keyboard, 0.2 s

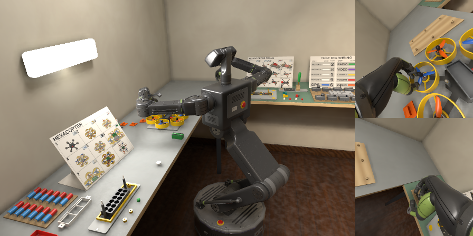R 300 581 2036, -1 100 0, -37 -1 93, 11, tips 17 29 106, 18 65 108, 6 44 74, -10 40 66, -21 39 59. L -222 704 1803, 2 100 6, -28 6 -96, 14, tips 14 -33 124, 24 -63 126, 6 -62 125, -10 -40 66, -22 -39 59. Base. Camera 1590, -3 39 92, 100 8 0

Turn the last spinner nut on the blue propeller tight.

R> a1 x1 L> d7 s3
